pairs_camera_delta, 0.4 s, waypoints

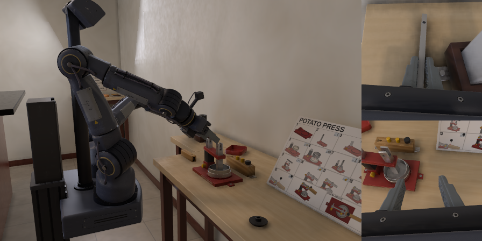R 105 62 1119, 64 53 56, 58 16 -80, 54. L 111 88 1997, 76 58 30, 23 19 -95, 11. Base. Camera 500, -2 -98 -20

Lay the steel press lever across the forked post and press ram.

R: position x=+0 y=+0 z=+0 rotation rx=+0.1 ry=+0.0 rz=+0.0 | L: position x=-1 y=-14 z=-3 rotation rx=+0.0 ry=+0.0 rz=-0.1 grip=-11
